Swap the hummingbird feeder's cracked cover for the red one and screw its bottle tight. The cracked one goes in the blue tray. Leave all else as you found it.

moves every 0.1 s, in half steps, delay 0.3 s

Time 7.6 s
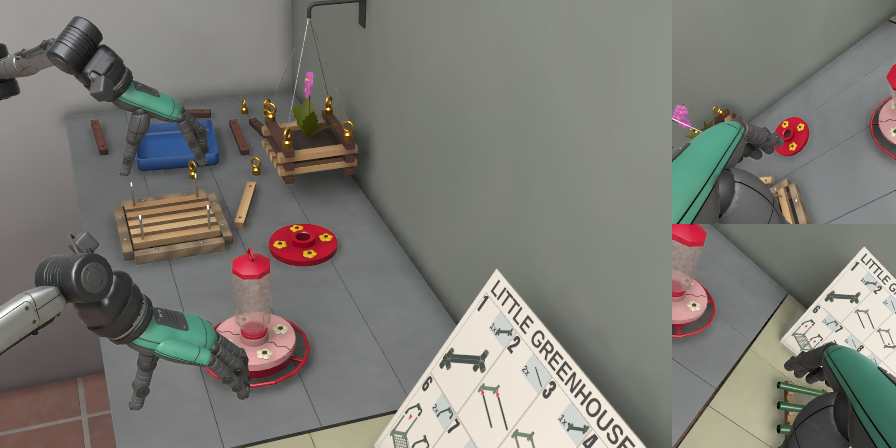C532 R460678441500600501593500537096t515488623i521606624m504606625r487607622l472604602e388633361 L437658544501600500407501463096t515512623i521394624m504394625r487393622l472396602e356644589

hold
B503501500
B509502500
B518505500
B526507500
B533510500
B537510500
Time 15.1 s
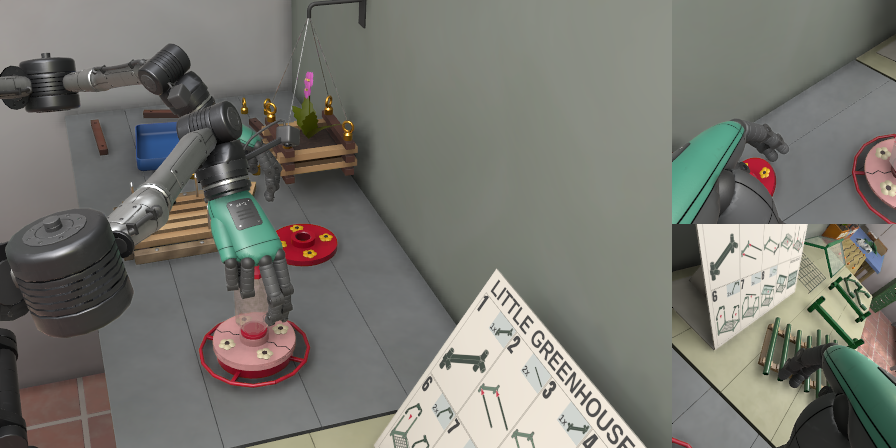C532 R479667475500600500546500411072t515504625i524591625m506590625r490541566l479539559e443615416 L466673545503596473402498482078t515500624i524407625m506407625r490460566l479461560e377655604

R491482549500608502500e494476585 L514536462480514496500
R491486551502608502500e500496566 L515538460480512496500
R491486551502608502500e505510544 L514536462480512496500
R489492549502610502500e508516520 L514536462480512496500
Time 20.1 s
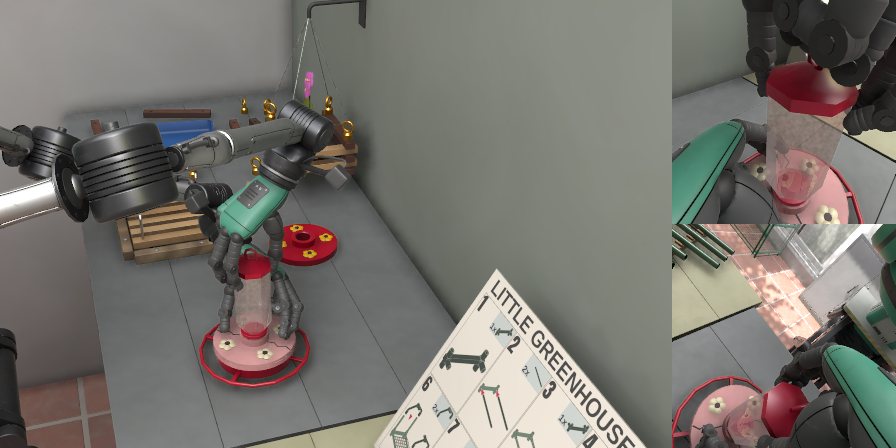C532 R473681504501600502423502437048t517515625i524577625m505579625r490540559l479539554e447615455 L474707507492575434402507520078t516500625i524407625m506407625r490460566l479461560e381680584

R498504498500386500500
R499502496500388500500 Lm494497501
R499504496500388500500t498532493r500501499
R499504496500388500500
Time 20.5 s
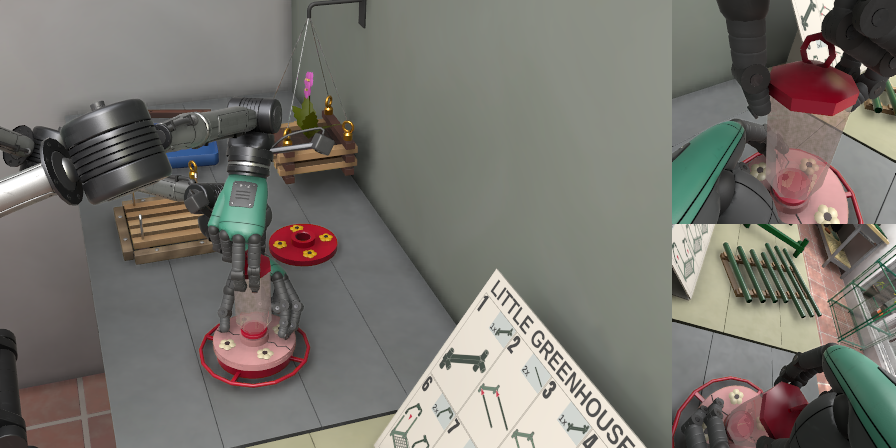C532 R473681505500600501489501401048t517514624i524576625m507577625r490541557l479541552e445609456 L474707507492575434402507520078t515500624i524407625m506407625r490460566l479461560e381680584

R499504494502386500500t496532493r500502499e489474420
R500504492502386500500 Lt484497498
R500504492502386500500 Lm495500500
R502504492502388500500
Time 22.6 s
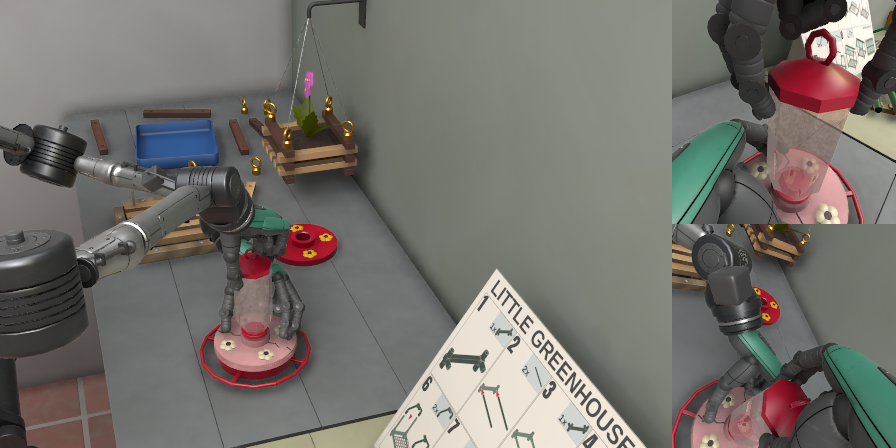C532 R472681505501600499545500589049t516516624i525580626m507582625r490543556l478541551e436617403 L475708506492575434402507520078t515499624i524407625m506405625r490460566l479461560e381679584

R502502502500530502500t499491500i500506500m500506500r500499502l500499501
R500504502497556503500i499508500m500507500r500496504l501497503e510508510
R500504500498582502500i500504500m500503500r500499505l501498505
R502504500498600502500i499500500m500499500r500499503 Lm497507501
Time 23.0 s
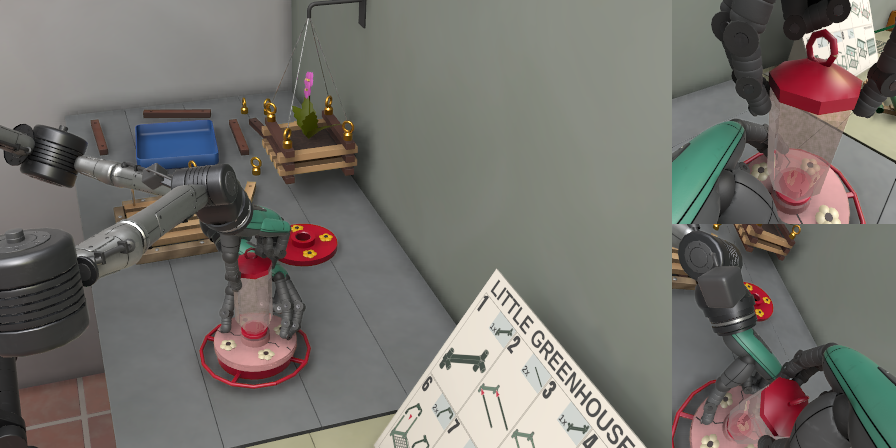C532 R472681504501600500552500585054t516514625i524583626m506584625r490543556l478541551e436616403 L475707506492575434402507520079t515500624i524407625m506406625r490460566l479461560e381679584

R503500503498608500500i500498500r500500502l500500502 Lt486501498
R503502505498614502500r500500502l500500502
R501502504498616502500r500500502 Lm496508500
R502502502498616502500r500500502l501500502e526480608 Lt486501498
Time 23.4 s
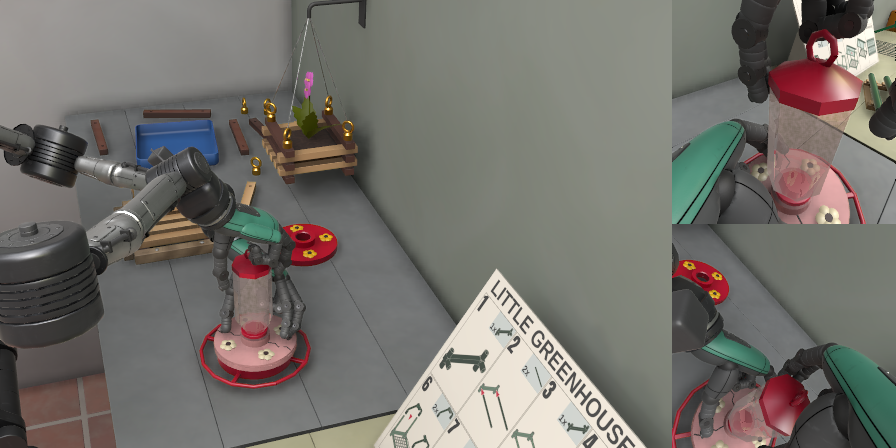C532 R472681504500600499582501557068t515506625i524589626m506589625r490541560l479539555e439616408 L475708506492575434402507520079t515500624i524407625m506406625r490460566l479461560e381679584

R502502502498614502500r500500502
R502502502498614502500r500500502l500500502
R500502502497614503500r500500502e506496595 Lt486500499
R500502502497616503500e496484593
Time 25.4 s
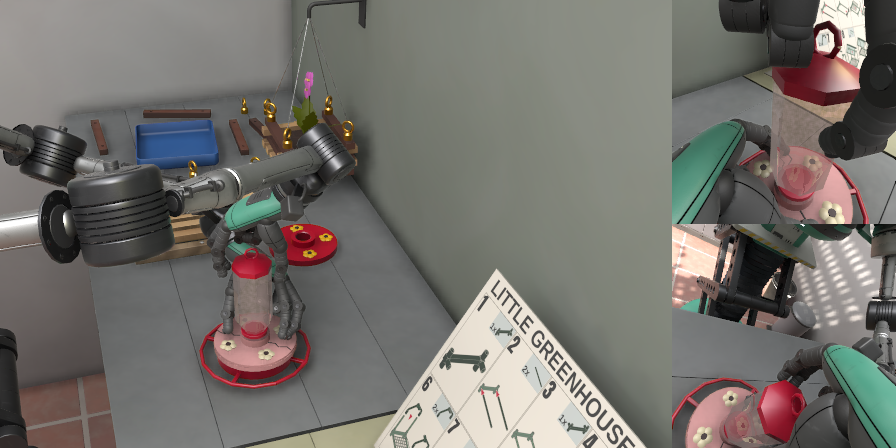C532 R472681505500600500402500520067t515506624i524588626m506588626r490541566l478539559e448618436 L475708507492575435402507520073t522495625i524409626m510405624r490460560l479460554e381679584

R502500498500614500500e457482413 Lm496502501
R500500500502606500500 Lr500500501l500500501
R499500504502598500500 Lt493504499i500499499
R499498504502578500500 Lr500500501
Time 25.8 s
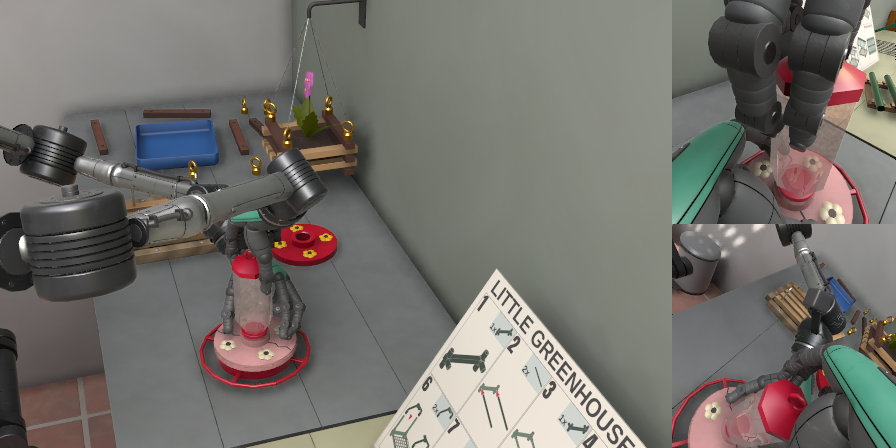C532 R472681505500600499445501584067t515506624i524588626m506588626r490541566l478539560e442613417 L475708507492575435402507520073t522495625i524408626m510405624r490459563l479460557e381679584

R500498502502544500500
hold
R502504498500502500500
hold
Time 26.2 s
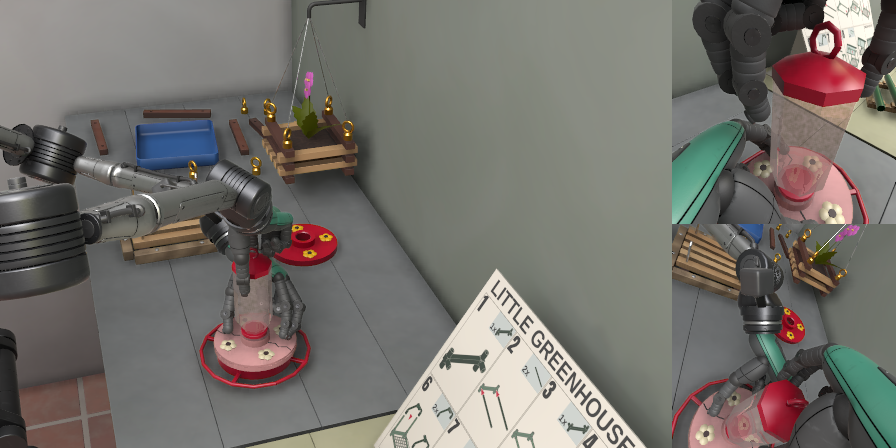C532 R472681505500600499520501598067t515506624i524588626m506588626r490541566l478539559e435605409 L475708507493575435402508520074t522495625i524408625m510405624r490459564l479460558e381679584

hold
hold
hold
R504502501
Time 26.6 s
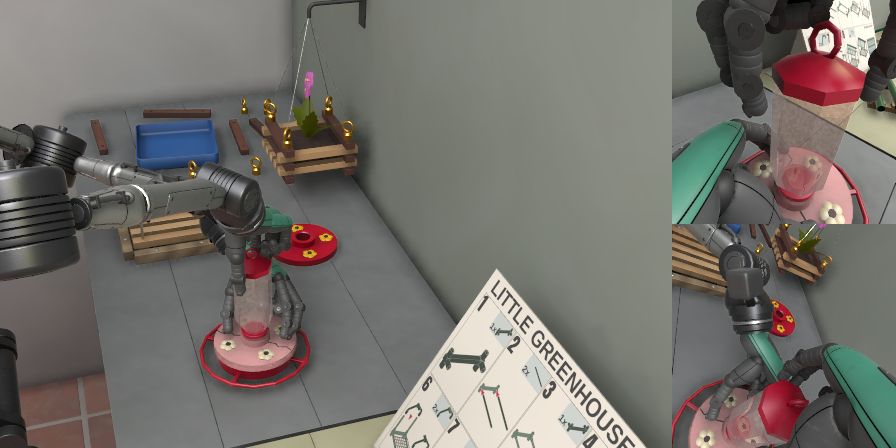C532 R472681505500600500526500596067t515506624i524588626m506588626r490541566l478539559e434603409 L475708507493575435402508520074t522495625i524407625m510405624r490459564l479460558e381679584

R505502503
hold
R504502501
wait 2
R496502499t500501500m500498500
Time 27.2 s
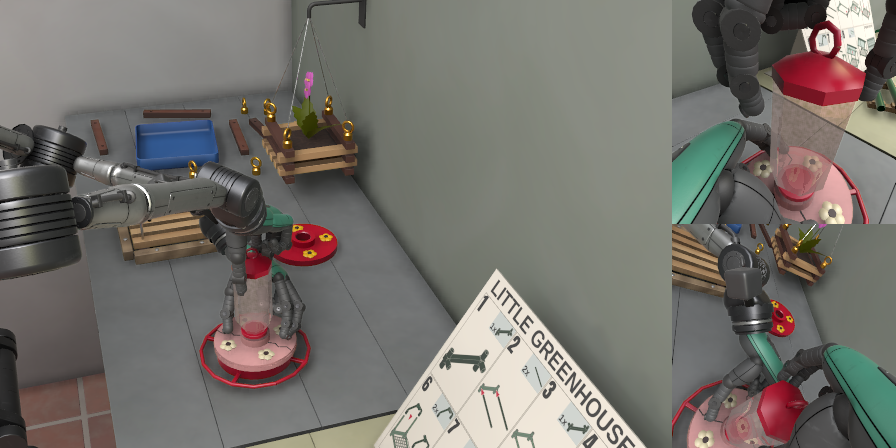C532 R473681505500600500526500596067t515506624i524588626m506588626r490541566l478539559e434603410 L475708507493575435402508520074t522495625i524407625m510405624r490459564l479460558e381679584

R493502496t500505500i500496500m500495500
Rm500495500
R500502498500498500500t500504500i500496500m500495500
Rt500504500i500496500m500495500
R502502500500496500500t499504500i500495500m500500499
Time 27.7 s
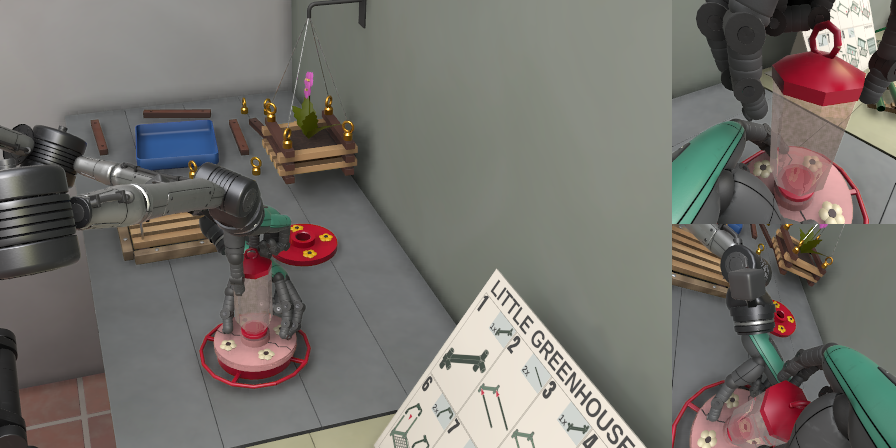C532 R471681505500600500526500597064t515507625i524586626m506586626r490541566l478539559e434603409 L475708507493575435402508520074t522495625i524407625m510405624r490459564l479460558e381679584

R502500498500490500500t499504500i500495500m500501500
R502500498500480500500t500504500i500495500
R502502498498452500500t500504500i500499500e523566489
R504504499498422500500t500501500i500498500m500499500e536590502
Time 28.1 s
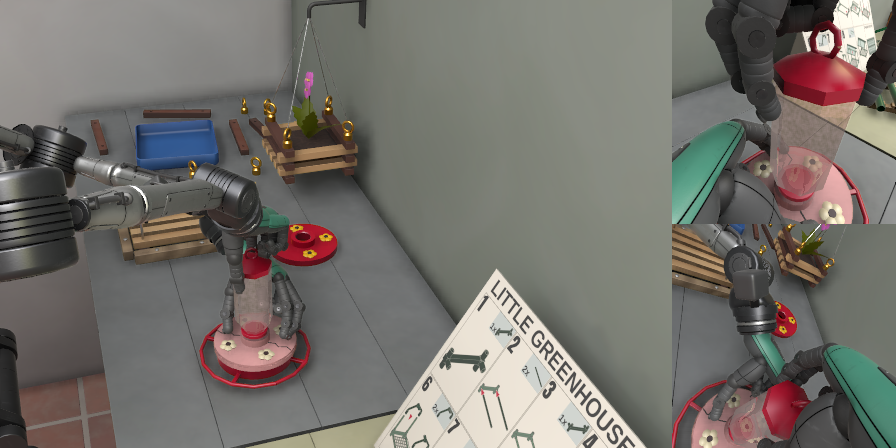C532 R471681504501600500525500597054t515513625i524581626m506582626r490541566l478539559e434603409 L475708507493575435402508520074t522495625i524407625m510405624r490459564l479460558e381679584

R505504495500400500500t501512498i499493499m500493499r500500499l501501499
R504502499500390500500t501523495i499488498m500488497r500500497l501500497
R503500503500386500500t501527493i498484497m500486496l501500497
R501500504500384500500r500500497
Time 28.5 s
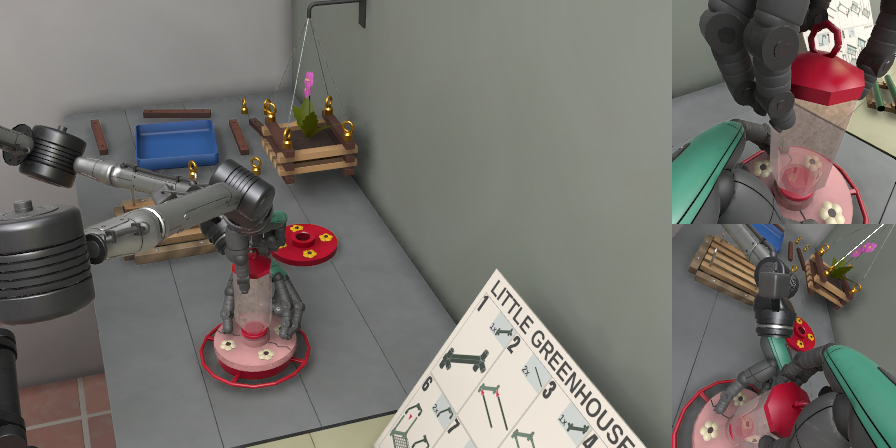C532 R471681504501600499502501600052t515515625i524579626m506583626r490541566l478539559e438614408 L475708507493575435402508520074t522495625i524407625m510405624r490459564l479460558e381679584

R499500504502384500500t501529493i498484497m500486497r500500497l501500497e534510608
R499500504500384498500
R497500505500384498500i499486498r500500497l500500498e515492610
R497502505500382500500t500530493l500500498
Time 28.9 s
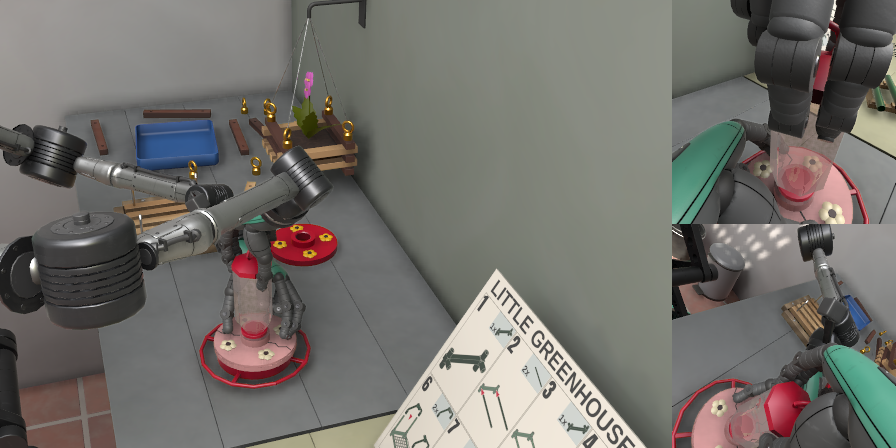C532 R472681504501600499433501575048t516517624i524577625m506581625r490541563l479539557e446622421 L475708507493575435402508520074t522495625i524407625m510405624r490459564l479460558e381680584

R497502505498382500500i499488498m500490498r500501497l500501498
R495502505498382500500e494490574
R495502505498384498500e489472559
R493502505498384498500r499501499l500501499
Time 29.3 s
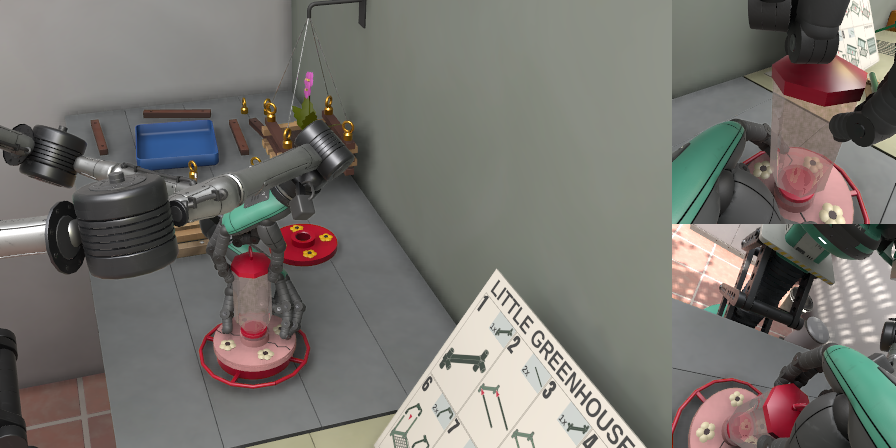C532 R472681504501600501400501494047t517514625i524575625m506578625r490540559l479539554e449621442 L475708507493575435402508520075t522496624i524407625m510406624r490459564l479460558e381679584

R493502503498382498500t497531493
R495502503500382500500
R496504501500382500500t495531492r500501499l500501499
R496504501500384498500
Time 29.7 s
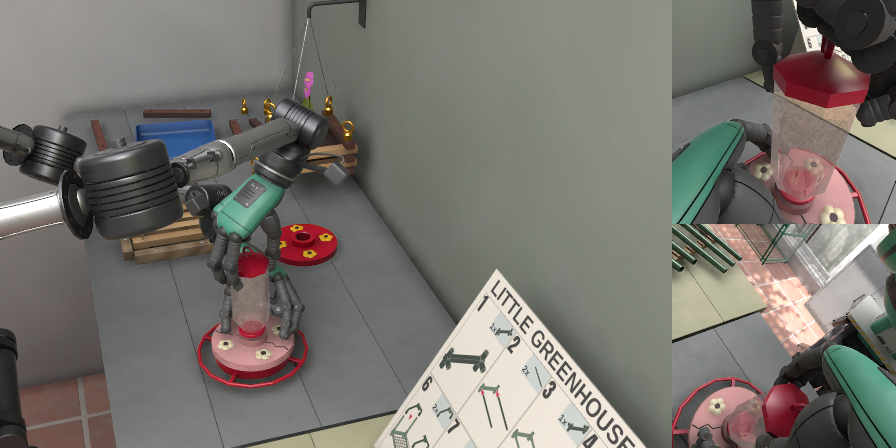C532 R472681504501600501434501425047t519514625i524575625m507578625r490542557l479540552e448618453 L475708507493575435402508520076t521499624i524407625m510408624r490459564l479460558e381680584

R494504499500382498500
R495504497500382498500e491464447
R497504495500382498500t494531493
R497504495500384498500
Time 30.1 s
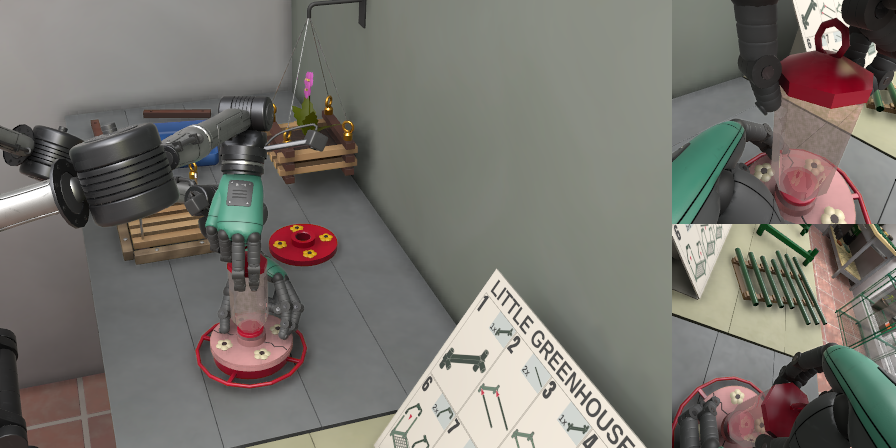C532 R472681505500600501508501400047t519514625i525575625m507578625r490543556l478542551e447613451 L475708507493575434402508520076t522500624i524407625m510409624r490459564l479460558e380680585

R499504494500384500500
R499504494500384500500
R502504492502384500500e477508391
R502504492502384498500t495530492e471518387
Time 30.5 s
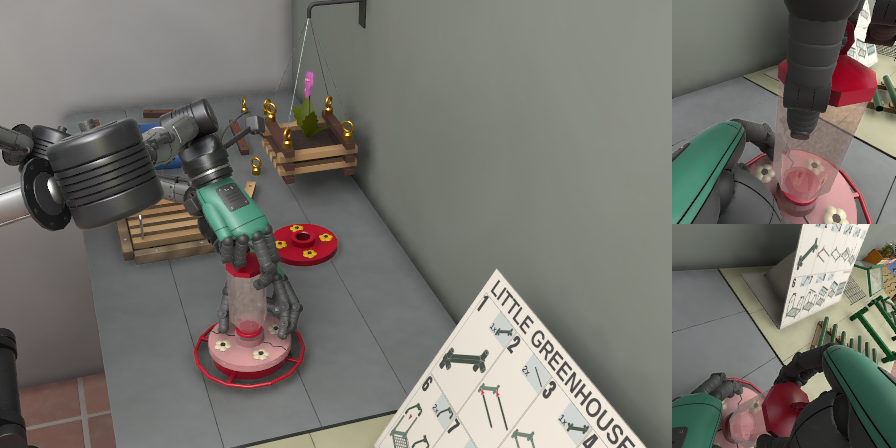C532 R472680505500600500577500436047t517515625i525576625m507579625r490543556l478542551e445607439 L474708507493575434402508520076t522500624i524407625m510410624r490459564l479460558e380680584

R504504493502384498500e468530393
R506504493502384498500e467534407
R508504493502390498500t498530492m500487497e469532424
R508502493504402499500e476526448
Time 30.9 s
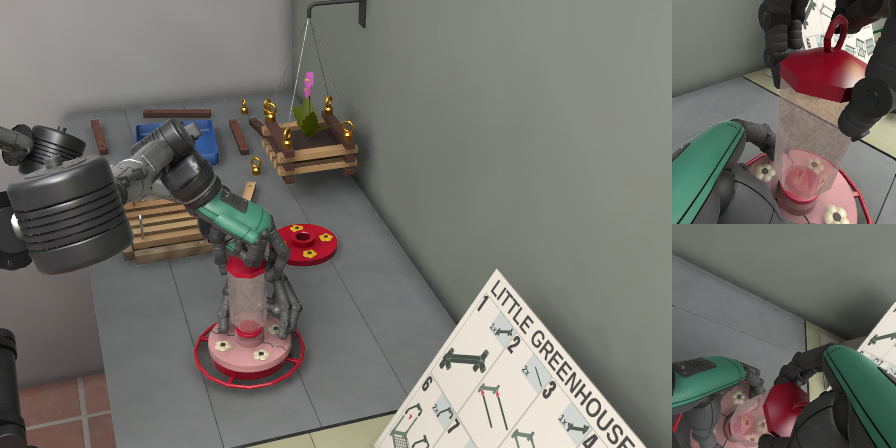C532 R471680505499600499600501500047t516516625i525576625m507580625r490543556l478542551e441609419 L474708507493575434402508520076t523499624i524407625m510410624r490459564l479460558e380680584

R509502498504416499500
R510500500504448499500t502529493m499486497
hold
hold
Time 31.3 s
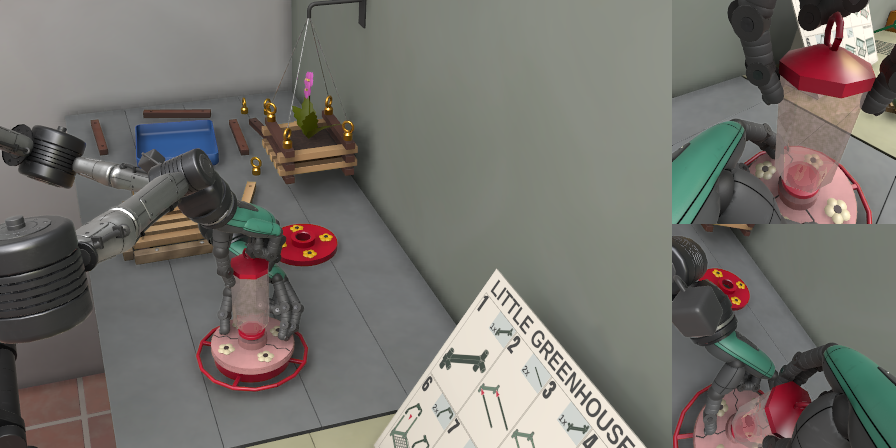C532 R471680504500600498566501575047t512517624i525576625m507581625r490543556l478542551e436615404 L474709507493575435402508520076t523498624i524407625m511406624r490459564l479460558e381680584

hold
R505502503500502500500t501521496i498490498m499490498
R503502503500504500500t500506500i500497500m500497500
R503502503500508500500t500499500i500501500m500501500
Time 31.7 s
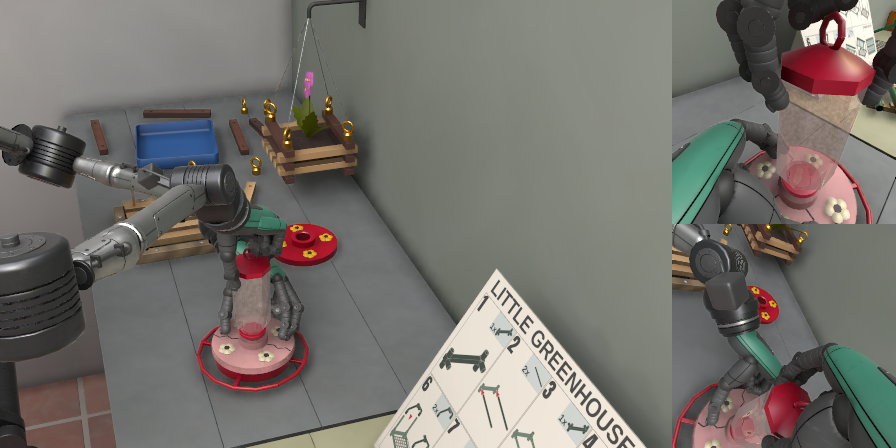C532 R471680504500600499547500588047t513516624i525576625m507581625r490543556l478542551e435617402 L475708507493575435402508520076t523497624i524407625m511406625r490459564l479460558e381679584

R504502501502510500500t500499500i500502500m500502500
R504502501502516500500t500499500i500502500m500502500
R504502501500526500500t500499500i500503500m500503500
R502504500498552502500t500494500i500507500m500506500r500499502l500499501e509506508
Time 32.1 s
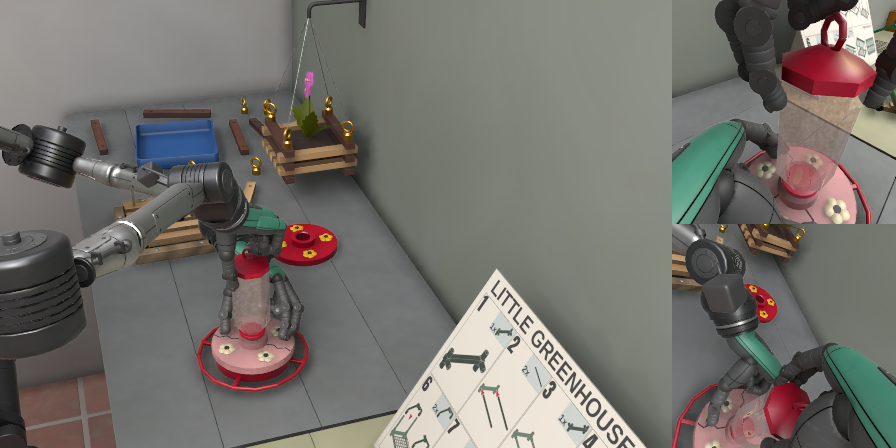C532 R471680504500600499550501587051t513514625i525577626m507582625r490543556l478542551e435616403 L475709507493575435402508520076t522497624i524407625m511406624r490459564l479460558e381679584

R502504500498580502500t501492500i499509500m500507500r500500504l500498504e520514523
R502504500498600502500t502494500i499506500m500504500r500499504l501498506
R502500502498608502500t502498500m499500500r500498507
R502502502498614502500m499498500
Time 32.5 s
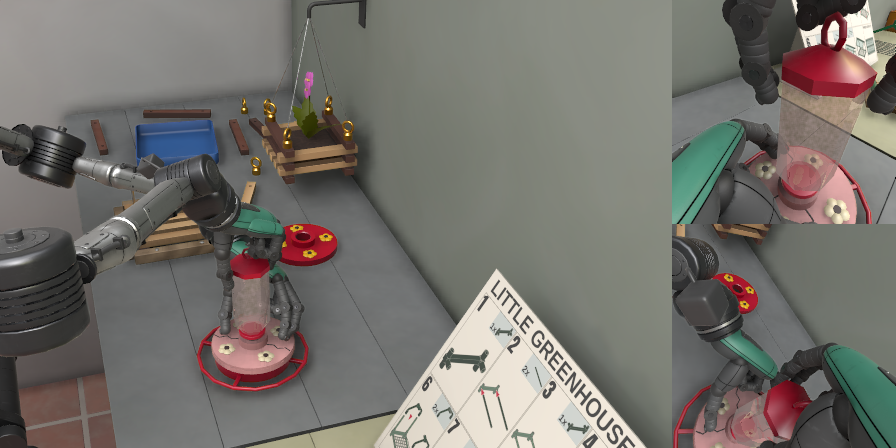C532 R471680504500600499565501576057t513511625i525581626m507585625r490542556l478542551e436616403 L475709507493575435402508520076t522497624i524407625m511406624r490459564l479460558e381680584

R503502503498614502500l500500502e534476608
R502504502498614502500r500500502e527474614
R502500502496614501500l500500502
R502500502496616501500e515492603
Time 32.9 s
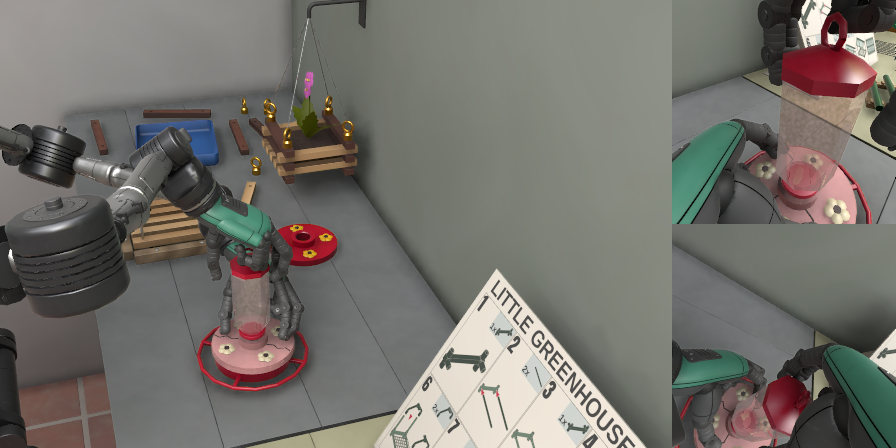C532 R471680504499600500599501513067t515506625i524587626m506588625r490540564l479539557e442615415 L475709507493575435402508520076t522497624i524407625m511406624r490459564l479460558e381679584

R502502502497614503500e503482601
R502502502498614502500e492472592
R502500502498614502500e491482580
R503498503500614502500
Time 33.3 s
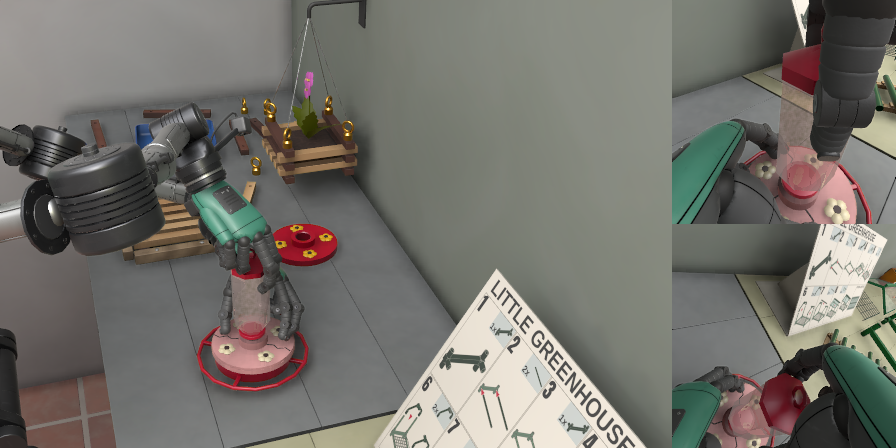C532 R471680504500600501573501431067t515506625i524587626m506587625r490540566l478539559e447612436 L475709507493575435402508520076t522497624i524407625m511406624r490459564l479460558e381680584

R504500501500614502500
R504504499500614502500
R504502501500612502500e508528512
R506502501500612502500
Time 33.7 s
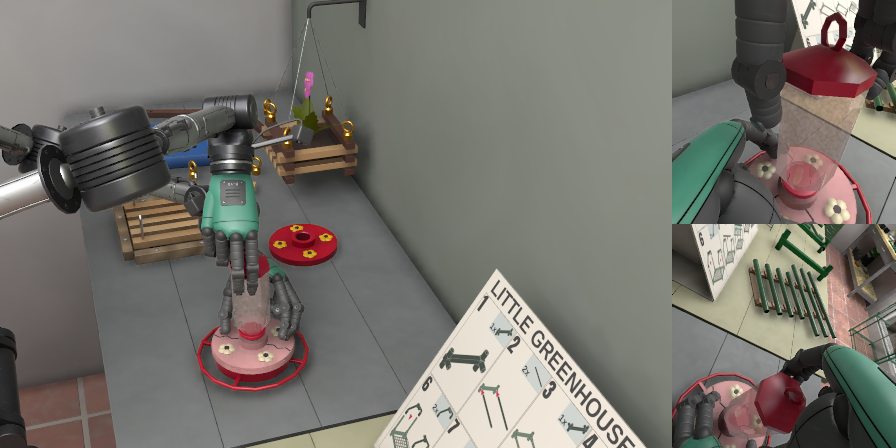C532 R471680504500600501502501400067t515506625i524587626m506587625r490540566l478539559e446609452 L475709507493575434402508520076t522497624i524407625m511406624r490459564l479460558e380679584

R506500501500614502500
R504500499500614502500
R504502499500614502500e506504446
R504502499500614502500
